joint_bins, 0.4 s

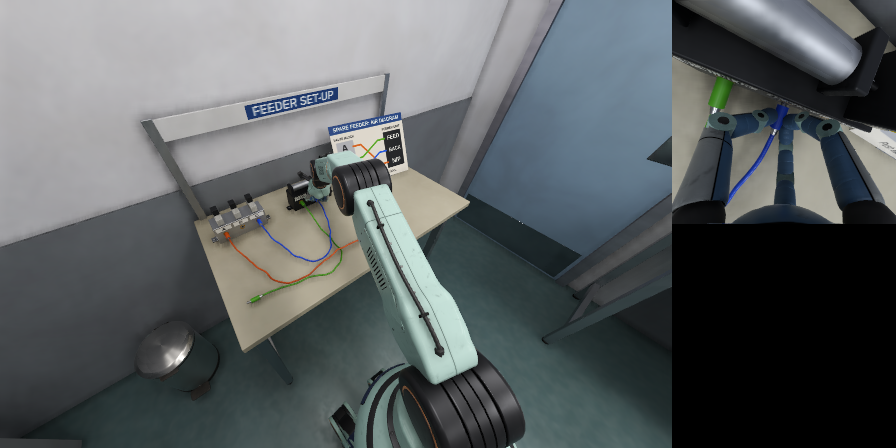R joints 17 56 57 2 30 77, 731 -230 47, 46 -15 -87, -12 -99 11, 6, tips 0 -17 143, 3 5 144, -7 7 143. Torso joints 279. Base. Camera 36 164 681, 57 -41 -71, -58 -81 0

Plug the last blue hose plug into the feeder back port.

128 133 118 127 133 129 41 128 128 128 128 128 128 128 128 128 128 128 128 128
